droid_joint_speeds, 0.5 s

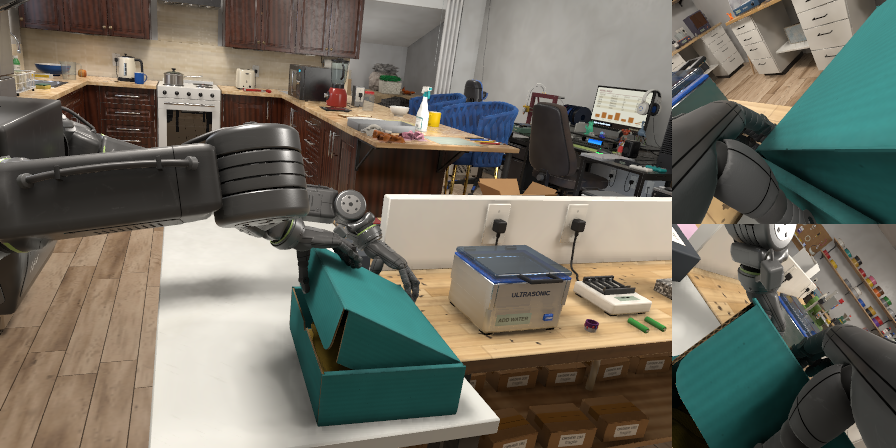R joints 102 9 -114 103 34 -67 96, 552 77 932, 37 -2 -93, 88 33 34, 81, tips 12 -10 103, 18 89 104, 3 89 105, -11 90 102, -24 88 86. L joints 67 22 -58 42 92 -52 -27, 703 139 848, -4 -29 -96, -82 55 -13, 78, tips 12 7 104, 17 -82 106, 3 -86 105, -11 -86 103, -23 -86 87. Torso joints 671. Base. Camera 310 -720 1302, 28 91 -31, 96 -27 9

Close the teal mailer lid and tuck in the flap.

[-0.06, -0.04, -0.09, 0.04, -0.24, -0.10, 0.14, 0.00, 0.000, 0.000, 0.000, 0.000, 0.000, 0.000, 0.000, 0.000, 0.000, 0.000, 0.000, 0.000, 0.000, 0.000, 0.000, 0.00, 0.00, 0.00, 0.00, 0.00, 0.00, 0.00, 0.05, 0.000, 0.000, 0.000, 0.000, 0.000, 0.000, 0.000, 0.000, 0.000, 0.000, 0.000, 0.000, 0.000, 0.000, 0.000, 0.001, 0.000, 0.000, 0.000]
